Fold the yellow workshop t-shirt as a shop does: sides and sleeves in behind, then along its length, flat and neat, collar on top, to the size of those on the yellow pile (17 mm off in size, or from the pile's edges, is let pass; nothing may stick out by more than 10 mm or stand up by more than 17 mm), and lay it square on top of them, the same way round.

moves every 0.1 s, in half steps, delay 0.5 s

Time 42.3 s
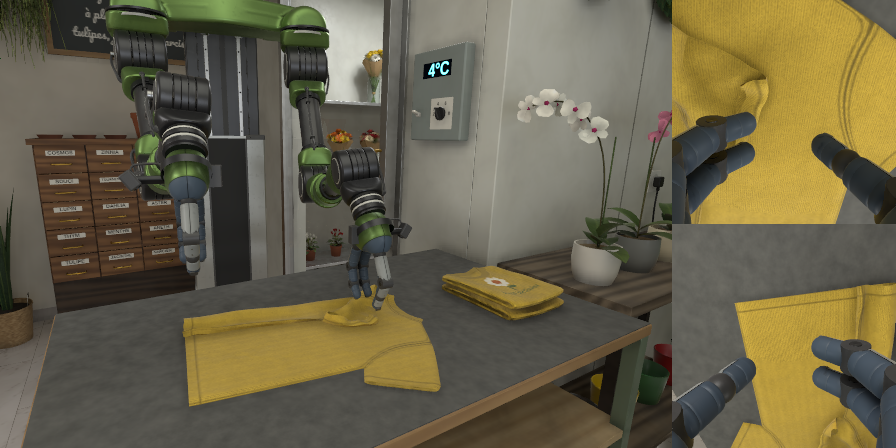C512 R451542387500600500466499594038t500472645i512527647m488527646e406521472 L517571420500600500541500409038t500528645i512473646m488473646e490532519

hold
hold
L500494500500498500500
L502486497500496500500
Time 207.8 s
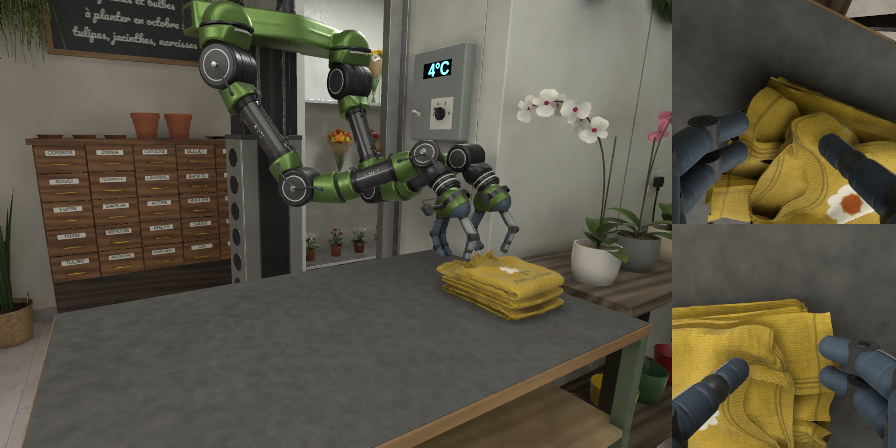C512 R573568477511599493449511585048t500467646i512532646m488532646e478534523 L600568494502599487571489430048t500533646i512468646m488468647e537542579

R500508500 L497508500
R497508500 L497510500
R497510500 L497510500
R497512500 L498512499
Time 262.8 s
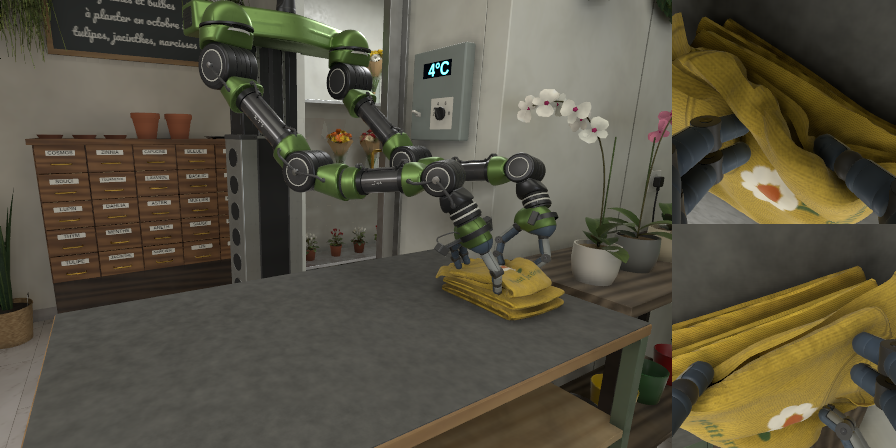C512 R581574460531588535461478589096t500441645i512554646m488554646e484522503 L608575477462592487574522436042t500529644i512470646m488470646e559520559

Rt500502500
Rt500503500
Rt500503500 L499506502t500501500
Rt500504500
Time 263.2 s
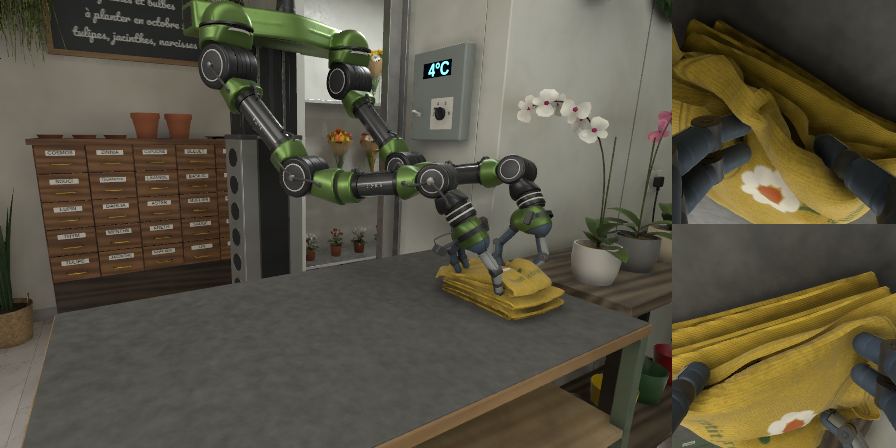C512 R581576460534590528460486591098t500439645i512554646m488554646e482526506 L608575477468593483575514435042t500529645i512470646m488470646e555524562

Rt500504501
Rt500504501 Li500501501
Rt500504501
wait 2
R496502505500498500500t500496501i500507500m500507500 Lt500501501i500500501m500498501
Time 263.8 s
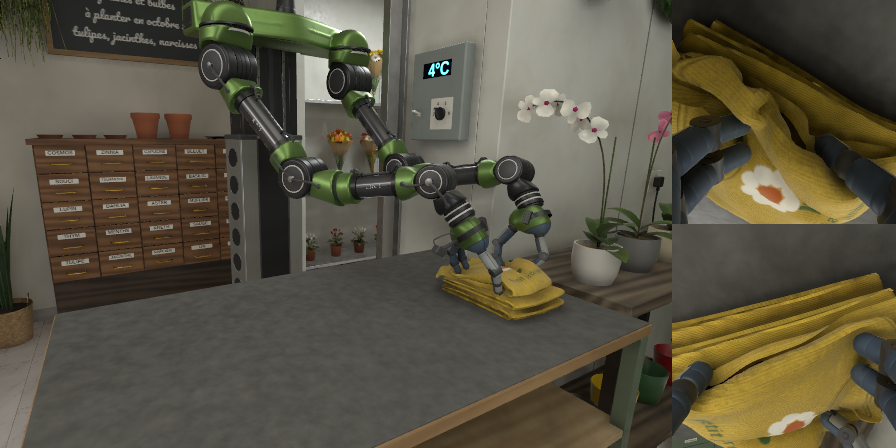C512 R581576460534590527460488591095t500442645i512555646m488554646e481526507 L608576477469593482575512435043t500530645i512470646m488470646e554526563

R494502508t500487501i500517500m500515500 Lt500511502i500491502m500490502
R491504511498498499500t500484500i500519499m500514500 Lt500523501i500479501m500478501
R491504511t500485499i500509500 Lt500526499i500474500m500475499
R492504509498498499500t500490498i500499500 Lt500520498i500474499
R494502508 Lt500516498i500479498
R494500508500496500500t500506502i500495502m500494502 Lt500513498i500485498
R494500508t500518505i500490503m500487503 Lt500510498
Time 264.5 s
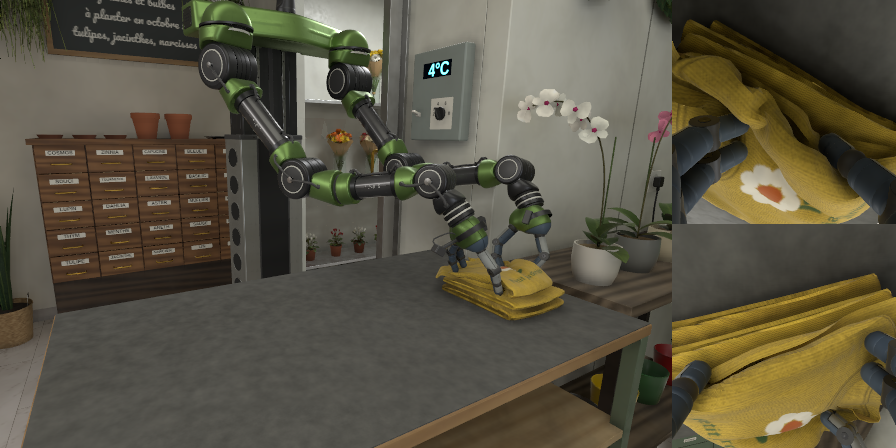C512 R580576461535590527459489591118t500433646i512570646m488567647e480527508 L608575477469593482575512435061t500540647i512465647m488461648e555526563

R494500508500498500500t500527506i500483505m500481504 Lt500507499i500496499
R494502508t500523504i500485503m500485502 Li500500499
R495504509t500513501i500493501m500493500 Lt500494502i500505502m500504501
Rt500501499i500500499m500501499 Lt500484502i500512503m500510501
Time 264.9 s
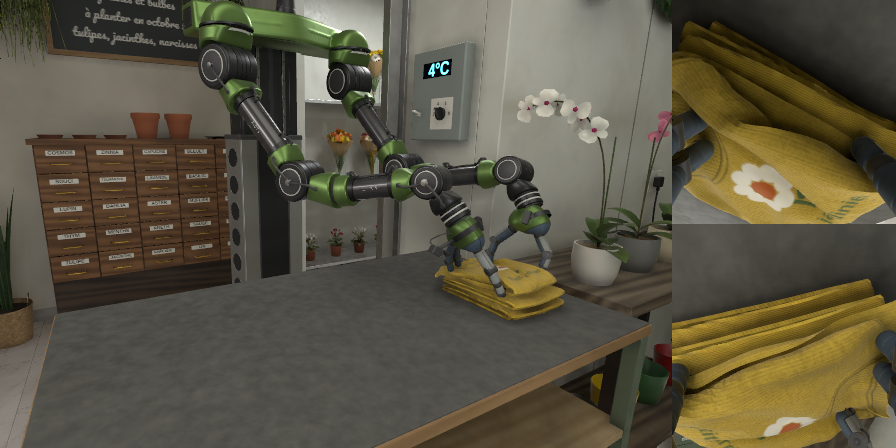C512 R580576462535590526459490590126t500424645i512569647m488570646e479529509 L608576477470593481575511435099t500558646i512439646m488443646e554526564

R496504505t500496498i500503498m500505498 Lt500475502i500518503m500516501
Rt500495498i500504498m500505498 Lt500476500i500518502m500516500
Rt500494498i500504498m500504499 Lt500486499i500513500
Rt500495498m500503499 Lt500492498i500512499m500508499
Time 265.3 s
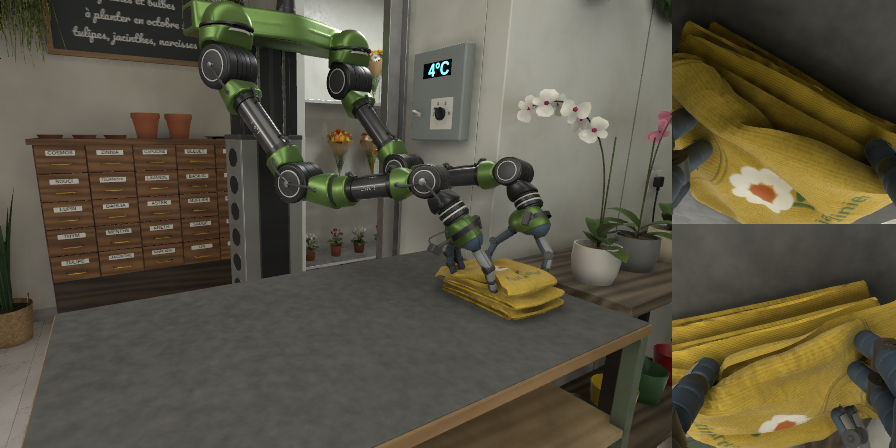C512 R579576463535590526458491590090t500446650i512555651m488551650e478530509 L608576477470593481575512435110t500565644i512434645m488443646e554526564

Rt500496498 Lt500495499i500512499m500507499
Rt500496499i500502499 Lm500506499
Rt500497499i500501499
Li500508500m500503500
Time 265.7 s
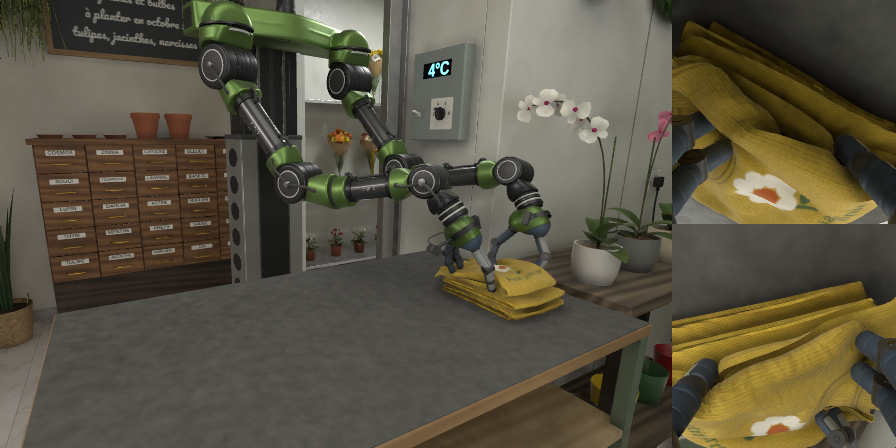C512 R579576464535590526457491590095t500444648i512558649m488555648e478530510 L608576477469593481575512435070t500541646i512449648m488459647e554526564

Lt500501500
Li500507500
Lm500501500
Li500506500
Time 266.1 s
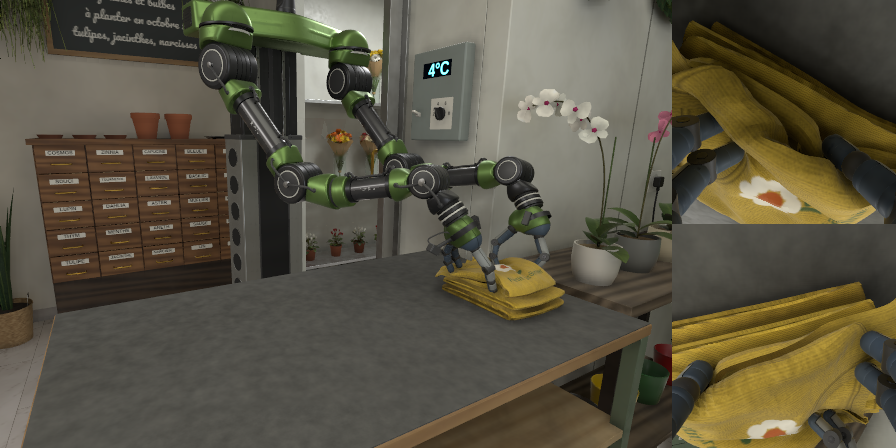C512 R579576464535590526457490590102t500440646i512560647m488557647e478530510 L608576477469593482575512435057t500535645i512455647m488466646e554526563

hold
Lt500501500
hold
hold
hold
Li500505500
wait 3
R498500499t500498500i500501500m500501500 Lt500502501i500504500m500498501
R497498497t500493500i500505500m500506500 Lt500515503i500493502m500485503
R493496496500500503500t500490500i500511500m500513500 L499500502498502499500t500530502i500478501m500469502
R489492494500502503500t500489500i500512500m500514500 L497502503498502499500t500532500i500474500m500465499
R486486491502504504500t500491499m500510499 L496504505498502499500t500526497i500476497m500475497
R485484490502504504500t500495499 L496504505t500521495i500486497m500487497
R484480492502504504500 L496502505498502499500t500515495i500495499
R485478493501504506500 Li500501500
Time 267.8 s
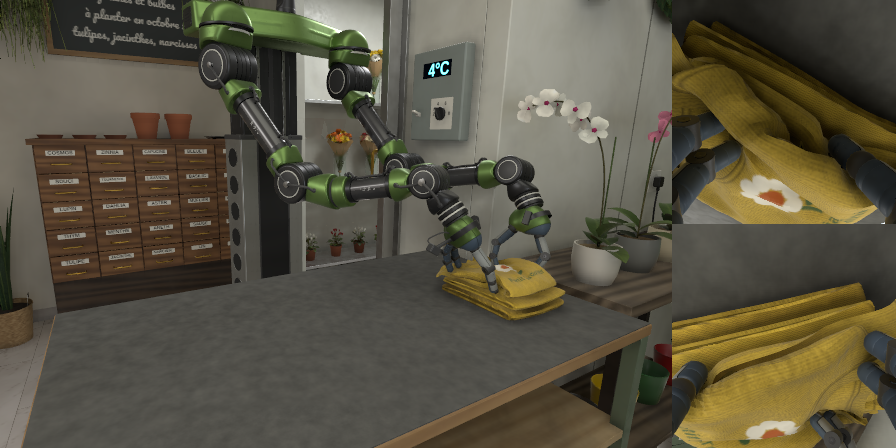C512 R578576463534590526458490590115t500433646i512566647m488564648e478530510 L608576477469593481575512435082t500549648i512447649m488452650e554526563

R487474497501504506500 L496498505
R490474500501504506500 L496498505498502499500t500501500
R492474501502504504500 L496498505t500498501
R493478502502504504500 L496498505500502497500t500496501
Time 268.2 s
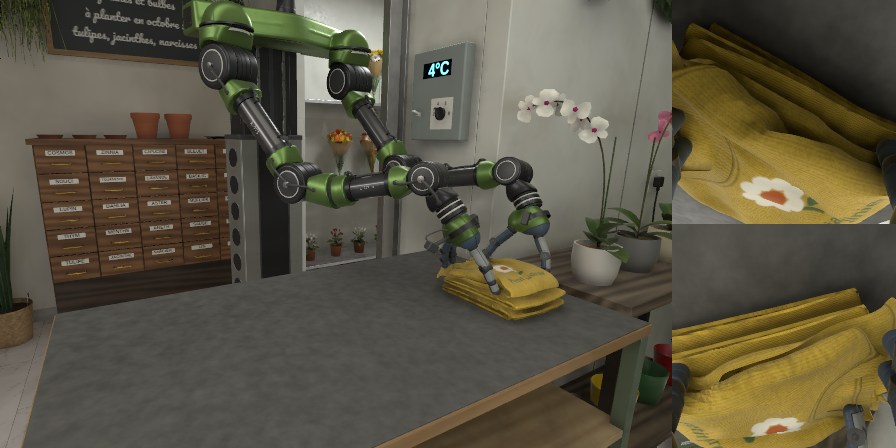C512 R577574462533591526459489591126t500425645i512574647m488574647e478530509 L608576477470593481575511434126t500578645i512424646m488427647e554527564

R496484502 L496498505500502497500t500495502
R497488503 Lt500495501
R497492503 L496498505498502499500t500495501
Lt500496501
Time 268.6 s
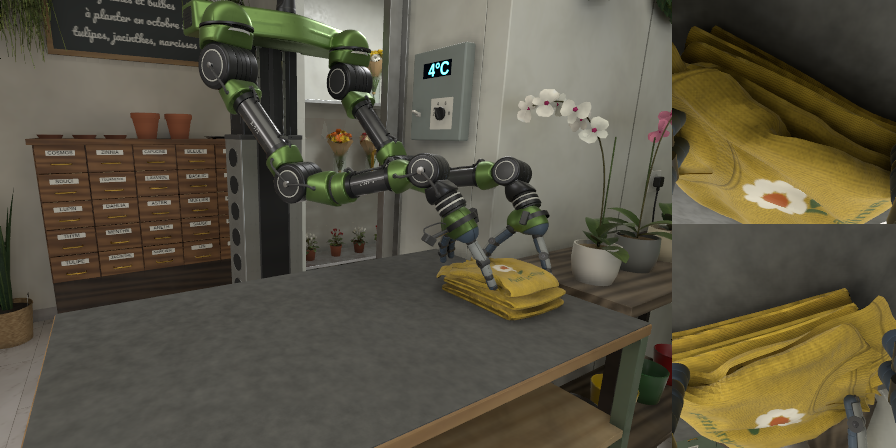C512 R575571461531591526462487591126t500425645i512574647m488574647e478530509 L608576478470593480574510434126t500583642i512426646m488426646e553527565

Lt500497501
L497500503498500499500t500498501
Lt500498501
Lt500498501i500499500
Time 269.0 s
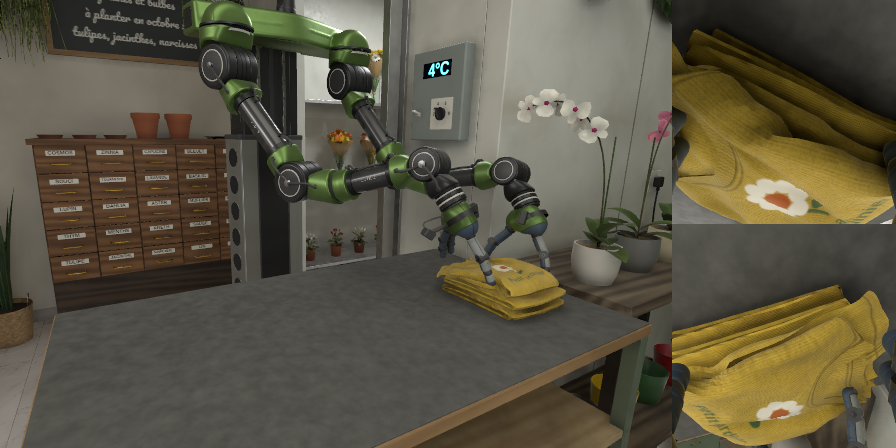C512 R574568461530592526463486592126t500425645i512574647m488574647e478529509 L607576478471594481574509433126t500578644i512427646m488426646e553528566

Lt500499501
Lt500499501
Lt500499501
Lt500499501
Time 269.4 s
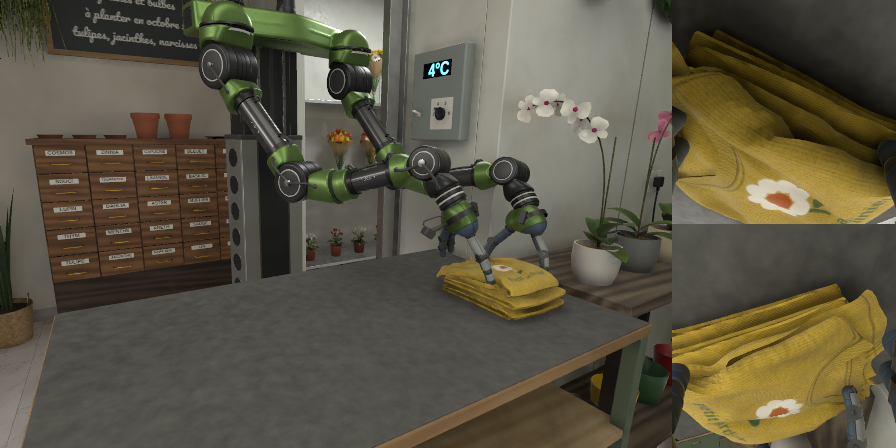C512 R574568462530592526463486592126t500425645i512574647m488574647e478529509 L607576479471594480573508433126t500575645i512427646m488426646e553529566

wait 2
R499494502499500502500 L497496500
R499490502499498502500 L499492502501500498500
R499482502495496503500 L499482502501500496500
R497474500491492505500 L499472504504500493500
R497466503486490507500 L501460506503500490500t500501499
R497458503484488507500 L501452508506500487500
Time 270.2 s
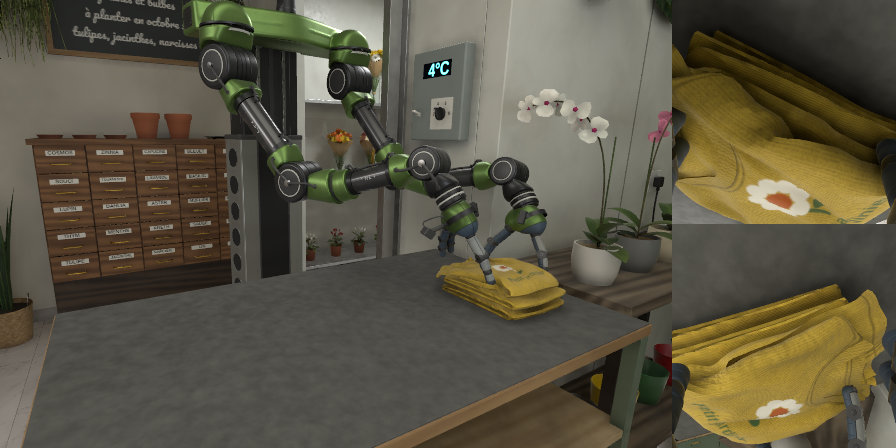C512 R574568462530592526463486592126t500425645i512574647m488574647e478529509 L607576479472594480574508433126t500575646i512426647m488426646e552529566

R499454504480486509500 L501444508504500485500
R499454507477484509500 L500442510505500484500
R501456508477482509500 L500440513505500484500
R501458511477482509500 L499440514507498482500
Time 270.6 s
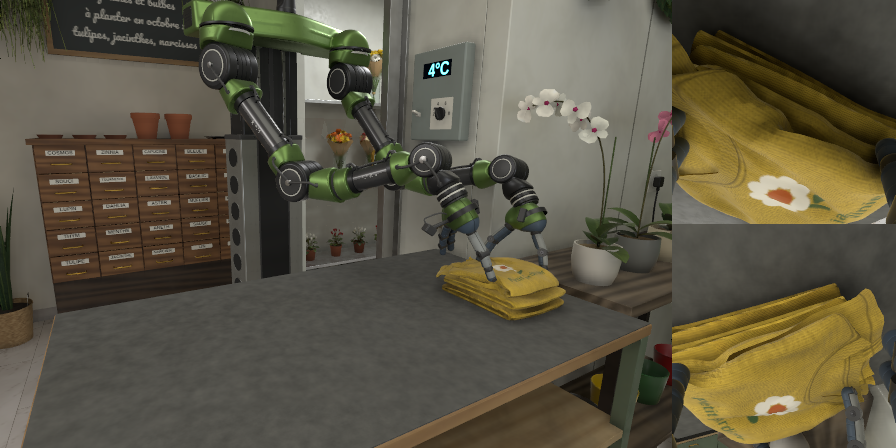C512 R574566462528593525462487592126t500425645i512574647m488574647e479529509 L608574479473594480574507433126t500574646i512426647m488426646e552529566

R503464513477482509500 L497440516507498482500
R504468514478484511500 L496444517507498485500
R504476511482486509500 L496450517506500487500
R504480511485488506500 L496460515506500489500
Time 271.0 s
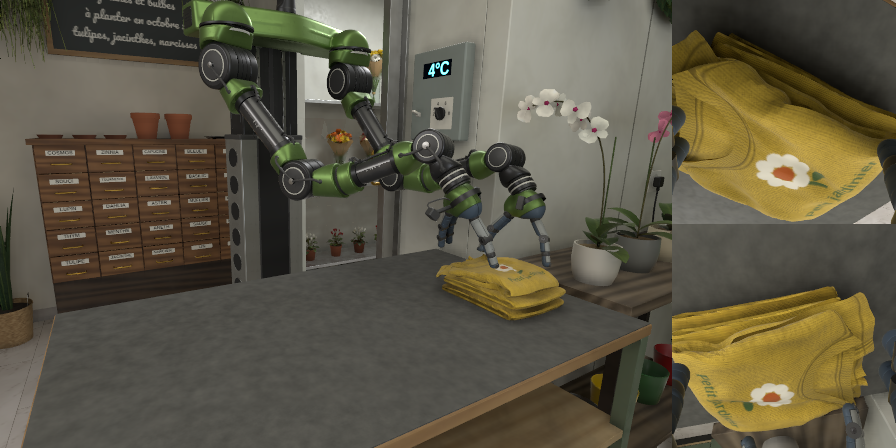C512 R574560462523596517456494589126t500425645i512574647m488574647e481528510 L608567480480597483574503433126t500575645i512426647m488426646e551530566

R501488508489492504500 L497470510504500493500
R501492506492494504500 L495480506502500494500
R499496504 L496488505
hold
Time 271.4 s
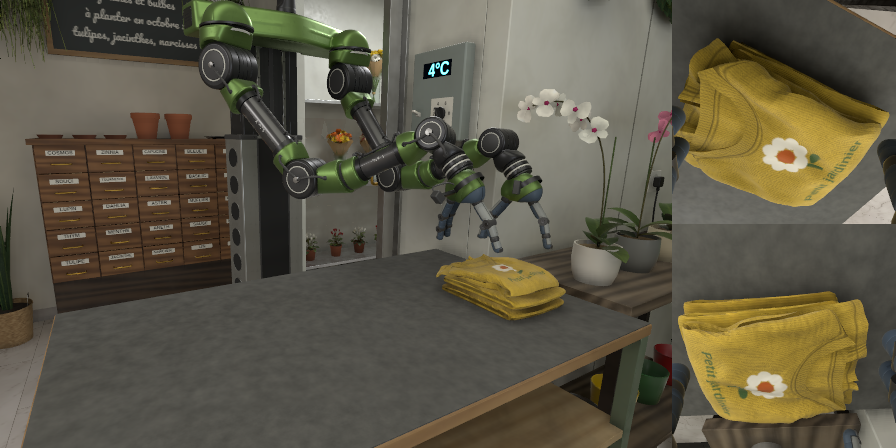C512 R575554463516598507447503585126t500425645i512574647m488574647e483527512 L608558482489598486575499434126t500575645i512426647m488426646e549530566

hold
hold
Rt500505501i500496500m500496500 Lt500495500i500504500m500505500
R497498500501502498500t500513501i500488500m500488500 Lt500487500i500512500m500512500
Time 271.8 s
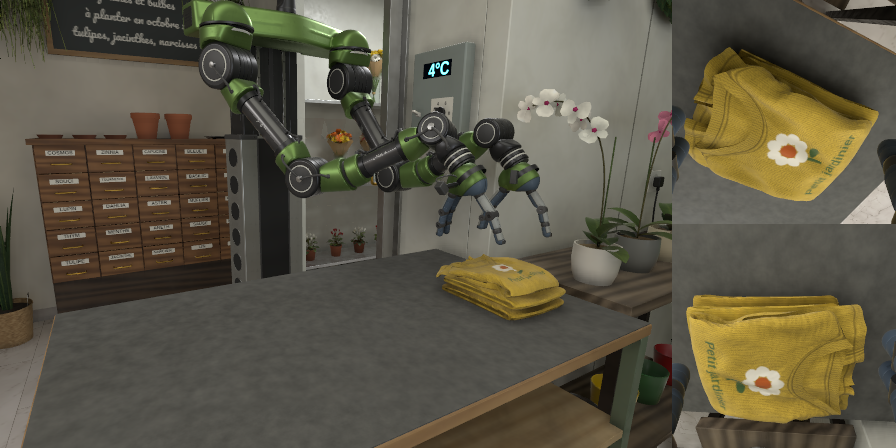C512 R575552464513599500443507582126t500425645i512574647m488574647e484527514 L608553484494599488575497434126t500575645i512426647m488426646e548530565

R497498500501504498500t500512500m500489500 L499498502500498503500t500488500i500512500m500512500
R497500500504506498500t500510499i500490499m500490499 L500498500t500488500i500511500m500511500
R496500499505506497500t500510499i500490499m500489499 L502500501501496506500t500488500i500511500m500511500
R497502497507508498500t500511500i500490500m500489500 L502500501501494506500t500488500i500511500m500512500
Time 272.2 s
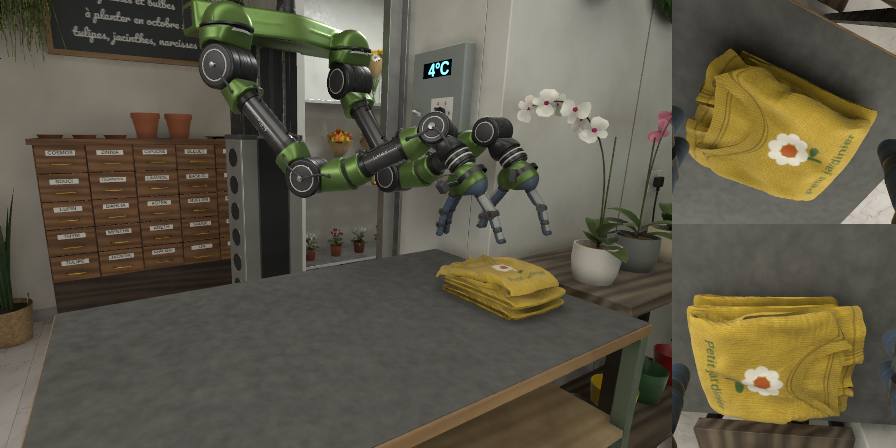C512 R576552465512599500442507581126t500426645i512573647m488573647e484527514 L608552485495599489575496434126t500574645i512427647m488428647e548531565

R497502497508510496500t500512500i500489500m500488500 L502502501501492508500t500488500i500511500m500511500
R497504497511512496500t500512500i500488500m500487500 L502502501500492510500t500488500i500511500m500512500
R497504497512514495500t500512500i500489500m500488500 L503504503500492510500t500488500i500511500m500512500
R497506495512518495500t500512500i500488500m500488500 L504506501501490511500t500488500i500511500m500512500
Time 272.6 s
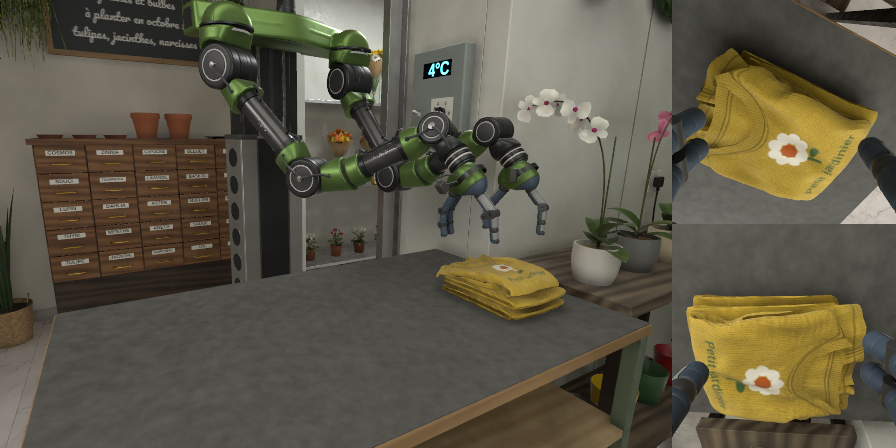C512 R576552465513599501444507582103t500439646i512560647m488559647e484527514 L608552485494599489575497434101t500559646i512441647m488441647e548530565

R497508495515520494500t500511500i500488500m500489500 L504508501500488513500t500495500i500511500m500505500
R497512495515520494500t500505500i500495500m500495500 L504510501500486516500t500496500i500505500m500505500
R497514495518520494500t500504500i500495500m500496500 L503512503500486516500t500499500i500500499m500501500
R497516497518522494500t500504500 L503516503500486516500t500495499i500502499m500504499
